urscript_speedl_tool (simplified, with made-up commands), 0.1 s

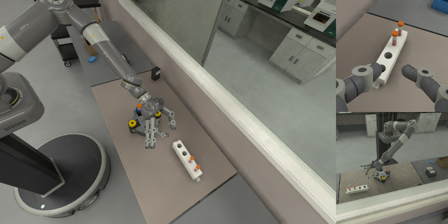R 71 624 369, 66 55 -52, -62 0 -78, 29, tips 0 -28 176, 30 125 157, 0 25 178, -30 122 160. Camera 788, 9 79 60, 99 -11 0

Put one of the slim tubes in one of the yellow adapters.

speedl(in_tool([0.102, 0.029, 0.210, -0.10, 0.00, 0.04]), a=5)
rq_move(206)
set_thumb([0.000, 0.000, 0.000])
set_index([0.000, 0.000, 0.000])
set_middle([0.000, 0.000, 0.000])
set_ring([0.000, 0.000, 0.000])
